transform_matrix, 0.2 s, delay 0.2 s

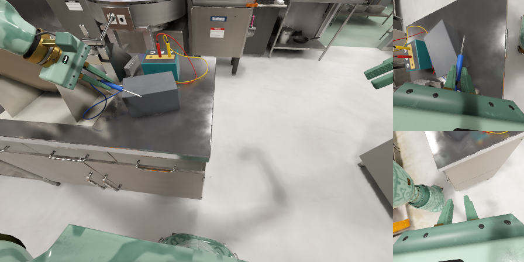R 502 -313 265, 7 59 -80, 99 -13 0, 26. L 491 329 189, 45 -32 -83, -83 20 -53, 13. Base. Camera 178 12 426, 60 10 -79, 16 -99 0
right matrix: 0.103 0.992 0.072 0.502 0.795 -0.125 0.593 -0.313 0.597 -0.004 -0.802 0.265; gripper: 0.026
left matrix: -0.329 -0.828 0.455 0.491 -0.929 0.196 -0.315 0.329 0.172 -0.526 -0.833 0.189; gripper: 0.013
base: 0.000 0.000 0.000

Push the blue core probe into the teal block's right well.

right matrix: 0.102 0.992 0.071 0.502 0.795 -0.125 0.594 -0.313 0.598 -0.004 -0.801 0.265
left matrix: -0.523 -0.596 0.610 0.591 -0.797 0.595 -0.103 0.334 -0.302 -0.540 -0.786 0.236; gripper: 0.000
